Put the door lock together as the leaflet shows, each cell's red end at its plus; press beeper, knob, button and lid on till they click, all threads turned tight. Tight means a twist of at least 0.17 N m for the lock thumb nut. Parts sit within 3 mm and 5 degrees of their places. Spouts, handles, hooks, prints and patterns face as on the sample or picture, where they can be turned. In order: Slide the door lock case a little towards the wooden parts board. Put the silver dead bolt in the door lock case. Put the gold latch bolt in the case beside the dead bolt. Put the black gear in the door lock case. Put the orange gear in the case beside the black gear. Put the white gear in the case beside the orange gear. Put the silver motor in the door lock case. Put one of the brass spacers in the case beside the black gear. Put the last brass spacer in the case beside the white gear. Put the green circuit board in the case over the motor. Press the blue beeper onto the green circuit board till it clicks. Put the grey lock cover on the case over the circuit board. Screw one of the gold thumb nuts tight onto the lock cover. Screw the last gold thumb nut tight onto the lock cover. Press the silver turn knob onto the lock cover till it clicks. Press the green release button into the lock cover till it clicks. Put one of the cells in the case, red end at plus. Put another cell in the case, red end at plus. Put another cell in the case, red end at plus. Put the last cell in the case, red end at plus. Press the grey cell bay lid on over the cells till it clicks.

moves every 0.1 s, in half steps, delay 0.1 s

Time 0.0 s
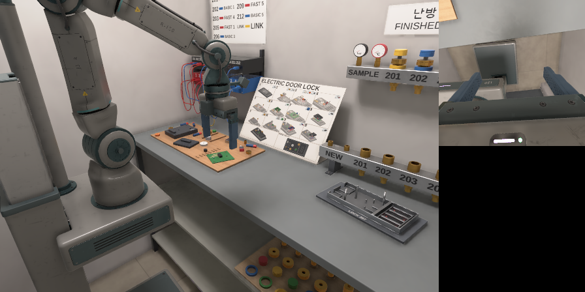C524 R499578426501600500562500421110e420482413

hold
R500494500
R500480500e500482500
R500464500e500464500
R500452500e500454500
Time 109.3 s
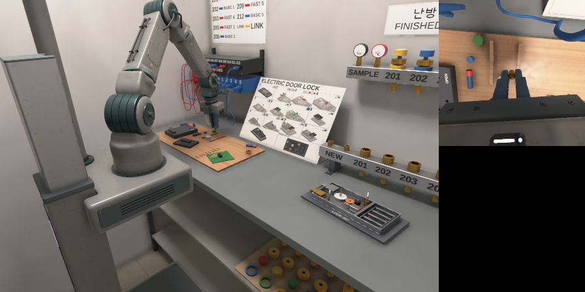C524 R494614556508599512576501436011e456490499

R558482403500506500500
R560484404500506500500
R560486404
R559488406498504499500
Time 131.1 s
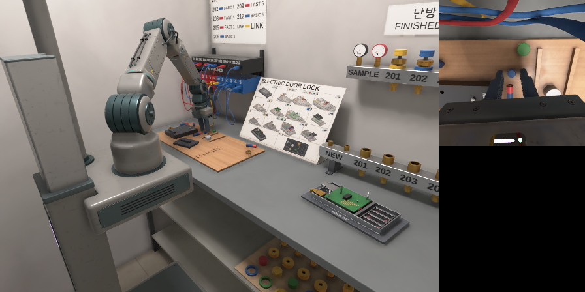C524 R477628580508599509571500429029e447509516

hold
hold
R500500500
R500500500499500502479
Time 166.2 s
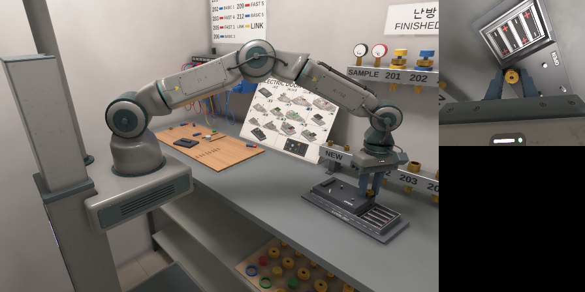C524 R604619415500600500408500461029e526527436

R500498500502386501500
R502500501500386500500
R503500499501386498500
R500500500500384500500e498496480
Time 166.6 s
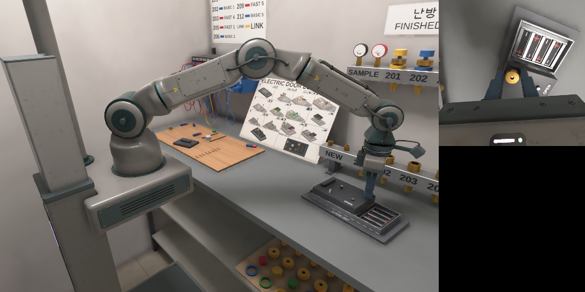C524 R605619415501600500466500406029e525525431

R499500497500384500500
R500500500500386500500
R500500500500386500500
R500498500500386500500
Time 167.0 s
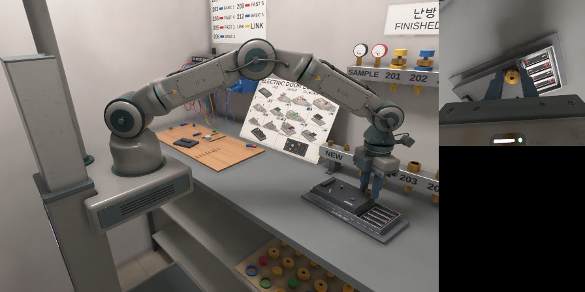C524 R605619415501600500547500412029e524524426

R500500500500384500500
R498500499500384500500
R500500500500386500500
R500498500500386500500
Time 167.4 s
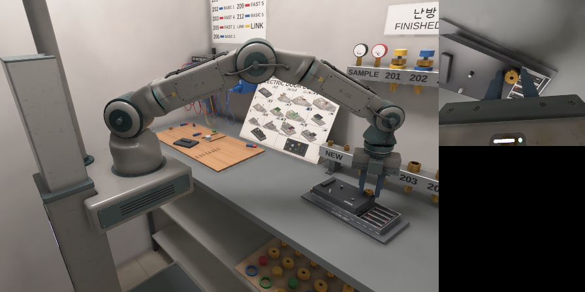C524 R604619415501600500594499466029e524524422

R500500500500384500500
R499500502500384500500
R499500502500386500500
R500500500500386500500
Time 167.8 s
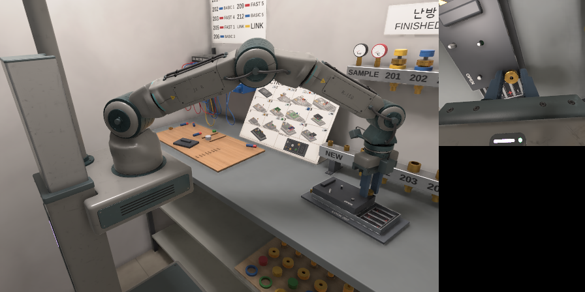C524 R604619415501600500588499547029e523525417

R500500500500410500500
R500500500500454500500
R499500502500486500500
hold
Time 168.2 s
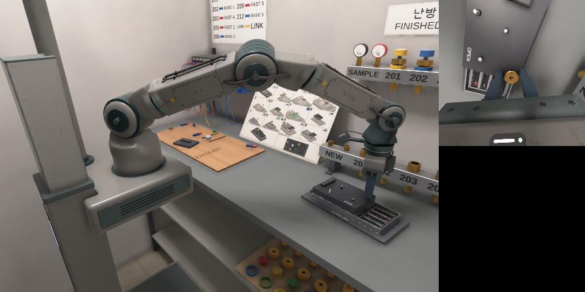C524 R604619415501600500553500585029e523526413

hold
R500500500500502500485
hold
hold
hold
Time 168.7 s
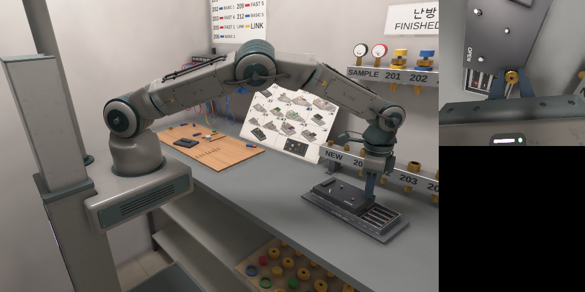C524 R604619415500600500554500584021e523526413

R500500500500524500500
R500500500503566499493
R501500498503598499500
R501502498500612500500
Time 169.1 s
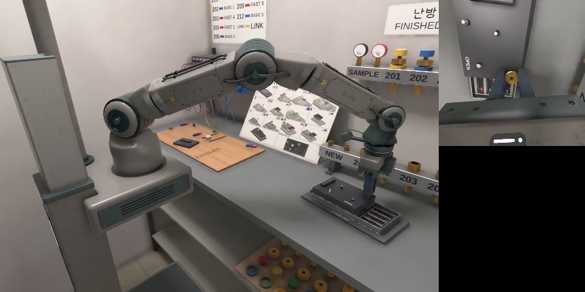C524 R604619415501600501583499556021e523525415

R501502498500616500500
R501502498500616500500
R501502498500616500500
R501502498500618500500
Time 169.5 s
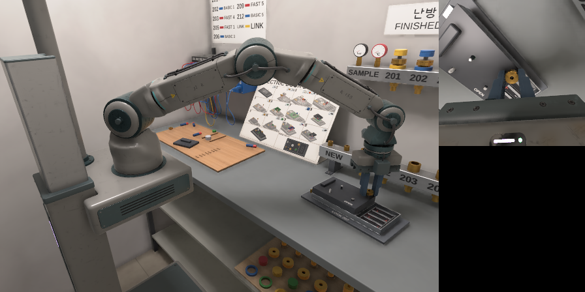C524 R604619415501600501597499476021e523524421

R500502500499616502500
R500502500499616502500
R500502500502616501500
R500502500502616501500
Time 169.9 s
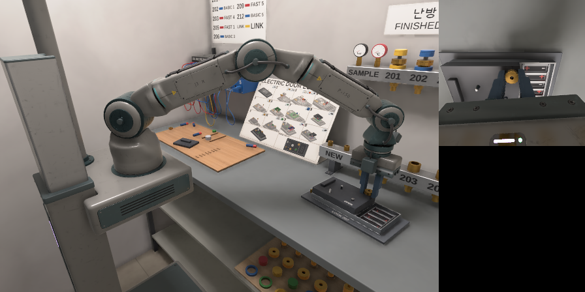C524 R604619415501600501555500417021e524524425

R500502500499616502500
R500502500499616502500
R500502500499616502500
R499502502500616500500
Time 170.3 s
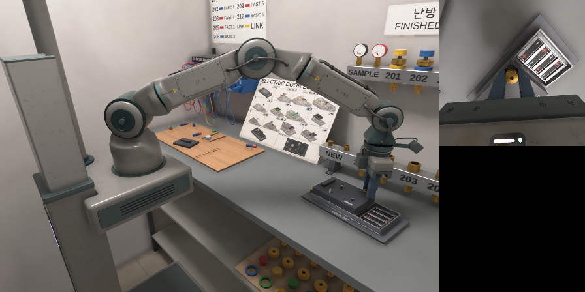C524 R604619415501600500465501406021e525525431

R499502502500616500500
R499502502499616502500
R497504501499616502500
R497504501500616500500
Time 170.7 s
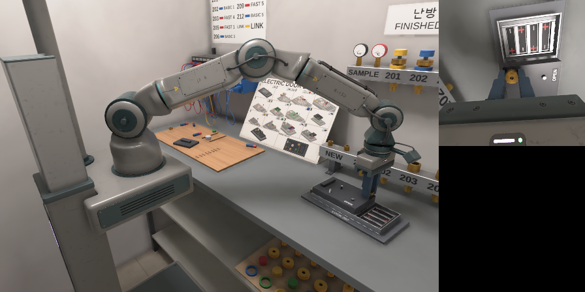C524 R604619415501600500407501464021e526527436

R497504501500616500500
R498504499499616502500
R498504499499616502500
R498504499500616500500
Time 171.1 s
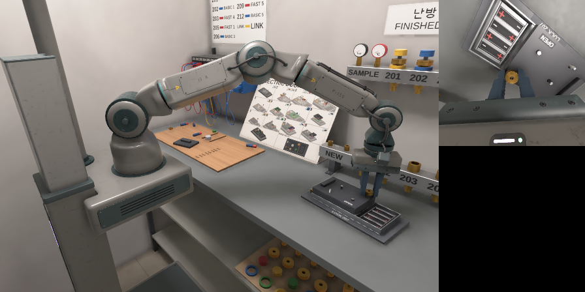C524 R604619415500600500411500546021e526529441

R498504499500592500500
R498504499499546502500
hold
hold
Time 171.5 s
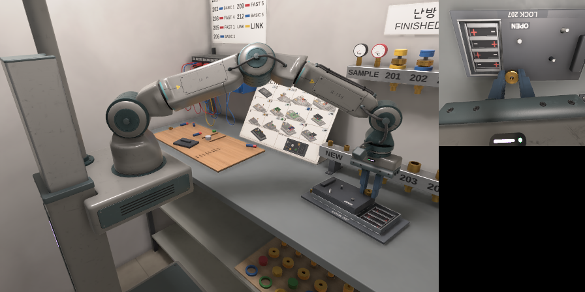C524 R604619415500600500437500578021e526530443

R500500500500500500500
hold
hold
hold
R500500500500498500510
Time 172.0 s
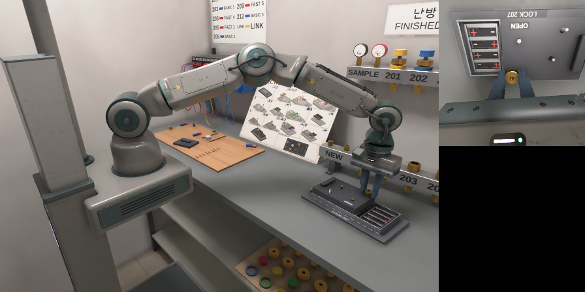C524 R604619415500600500437500578021e526530443

R500500500500500500508
R500500500500496500500
R498500499500460500500
R497498501500414500500
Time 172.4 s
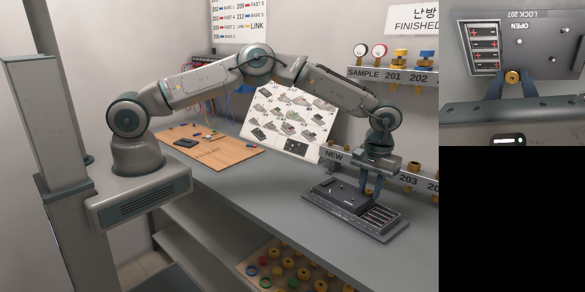C524 R604619415500600500434500575029e526530442

R497498501500388500500
R499498502500382500500
R500498500500384500500
R500500500500386500500
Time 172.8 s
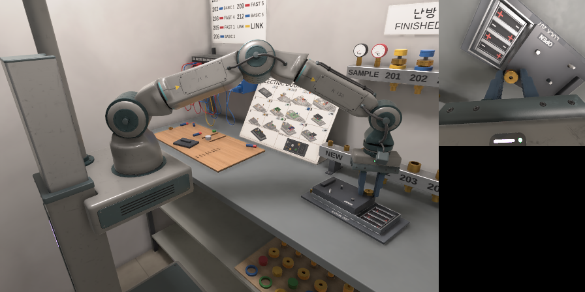C524 R604619415500600500400500506029e526527438

R501500498500386500500
R502498501500384500500
R502498501500384500500
R500500500500386500500
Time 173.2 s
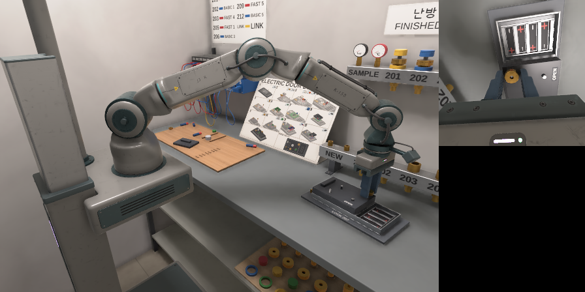C524 R604619415501600500428501430029e525525433

R501500498500386500500
R501500498500386500500
R500498500500384500500
R500500500500384500500
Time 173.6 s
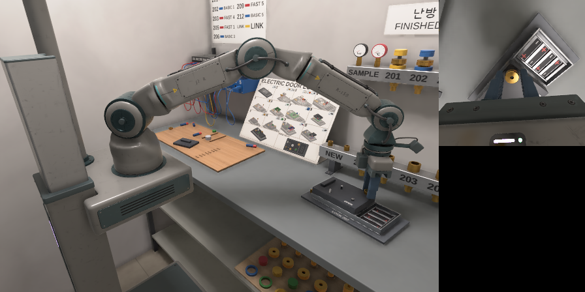C524 R605619415501600500503500400029e524524428

R500500500500386500500
R500500500500386500500
R500498500500386500500
R500500500500386500500
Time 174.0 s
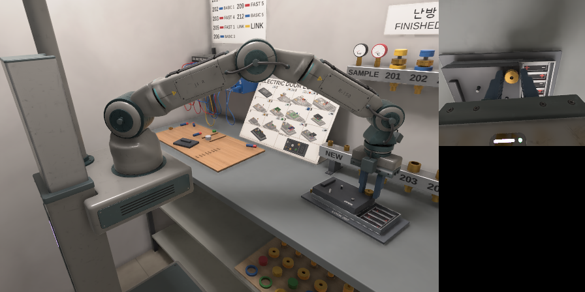C524 R605619415501600501576500435029e524524422

R500500500500384500500
R500500500500384500500
R500498500500384500500
R500500500500386500500
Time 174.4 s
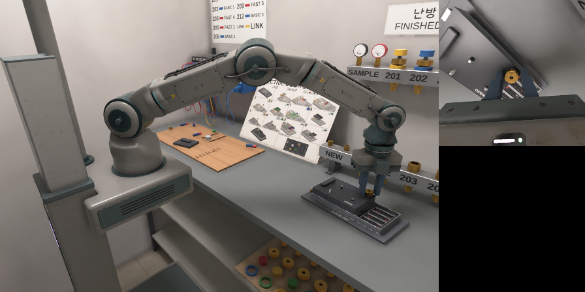C524 R605618415501600501599499513029e523525417

R500500500500386500500
R497500501500388500500
R497500501500422500500
R499500502500466500500
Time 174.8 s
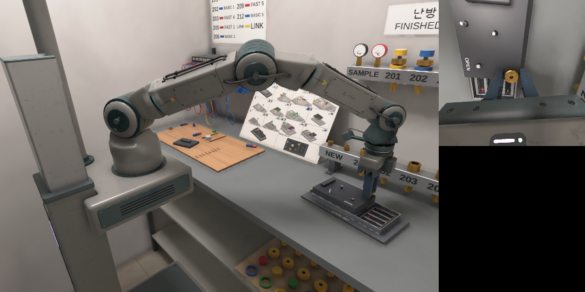C524 R604618415500600500560500580029e522526413

hold
hold
R501500498500500500486
hold
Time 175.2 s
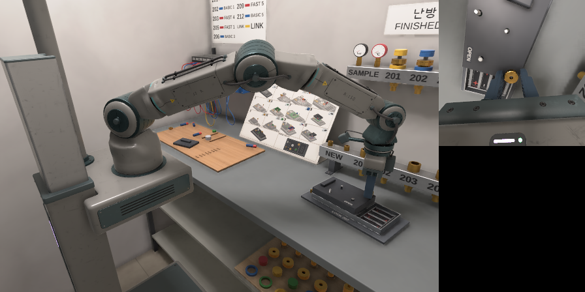C524 R604618415500600500554500584029e523526413

hold
hold
R500500500500504500500
R502502501501538498490
R502504501501580498500
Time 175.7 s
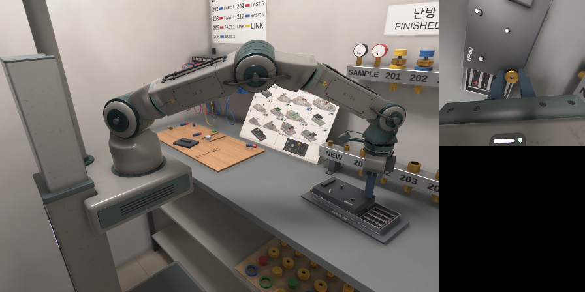C524 R604618415500600500556500583022e523526413

R502504501501606498500
R502504501501614498500
R502504501501616498500
R502506501501616498500
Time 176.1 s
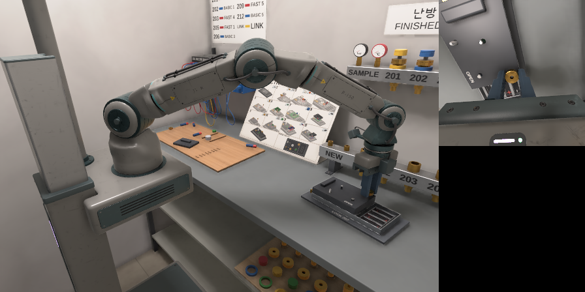C524 R604618415501600500598499522022e523525418

R502506501500616500500
R503506499500618500500
R503506499500618500500
R503506499500616500500
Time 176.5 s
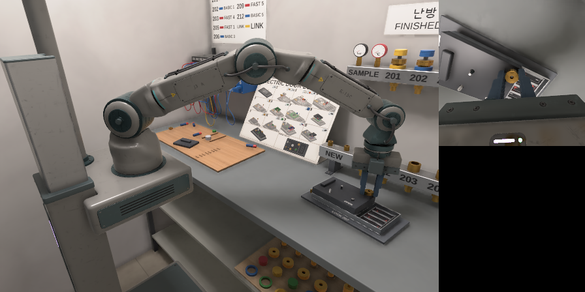C524 R604619415501600501587500450022e524525422

R503506499500616500500
R502506501500618500500
R502506501500618500500
R502506501500616500500
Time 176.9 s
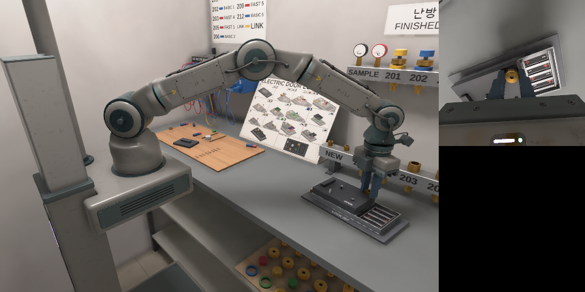C524 R604619415501600501510500401022e525525428

R502506501500616500500
R502506501500616500500
R500506500499616502500
R500506500499618502500
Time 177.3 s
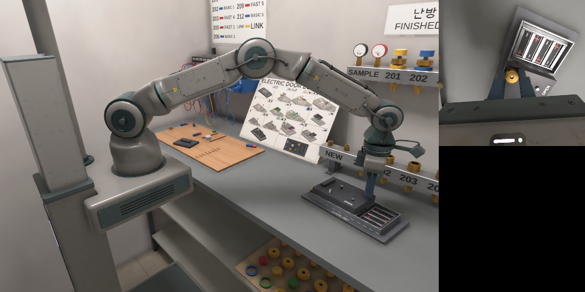C524 R604619415501600500433501426022e525526434

R498506499500618500500
R498508499500616500500
R498508499499616502500
R498508499499618502500
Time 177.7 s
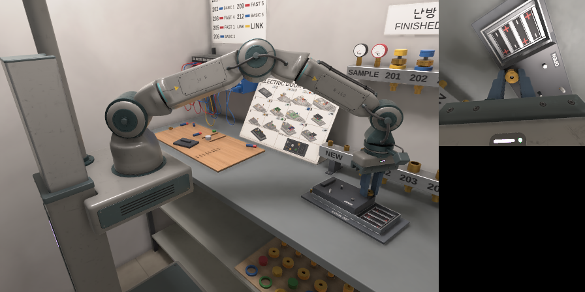C524 R604619415501600500400501500022e526528438

R496508499499618502500
R496506499499614502500
R496506499499578502500
R496506499499534502500
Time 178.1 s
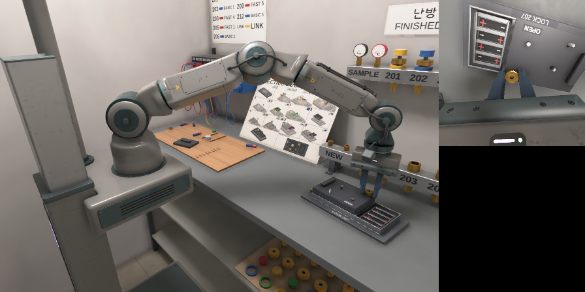C524 R604619415501600501426500567022e526529442

hold
hold
R500500500500500500500
hold
hold
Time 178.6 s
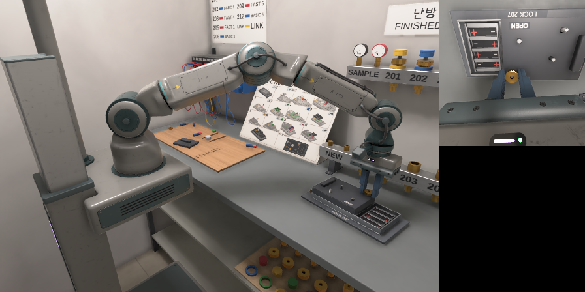C524 R604619415501600500437500578022e526529442

hold
R500500500500500500510
R500500500500500500507
hold
R498500499499468502500
R497502501499420502500
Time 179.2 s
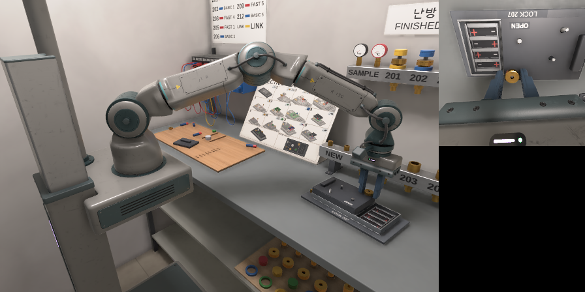C524 R604619415501600500436500577029e526529442

R499502502500390500500
R499500502500384500500
R500498500502386501500
R500500500502386501500
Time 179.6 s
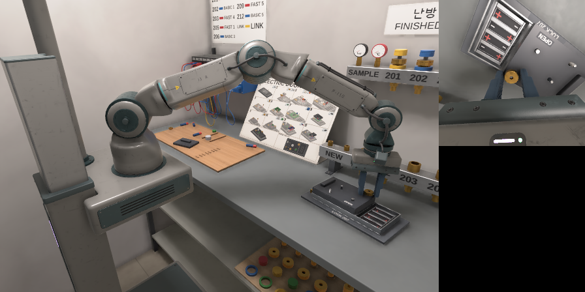C524 R604619415500600500401500510029e526527438

R501500498500384500500
R502498501500384500500
R501498503500386500500
R500498500500386500500
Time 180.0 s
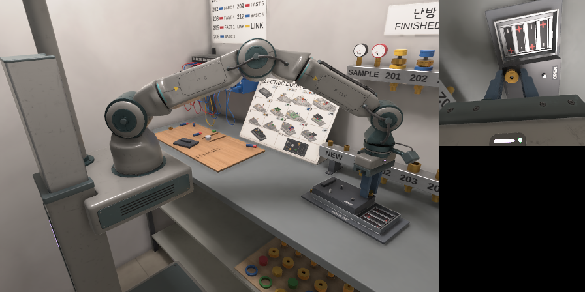C524 R604619415500600500419500441029e525526434

R500500500502386501500
R501500498502386501500
R501500498501384498500
R500500500501384498500
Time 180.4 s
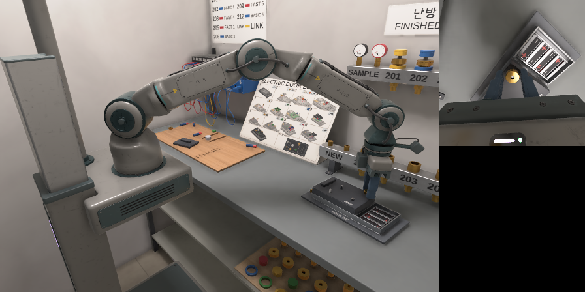C524 R605619415500600501499501400029e524525427

R500500500500386500500
R500500500500386500500
R500500500500386500500
R500498500500384500500
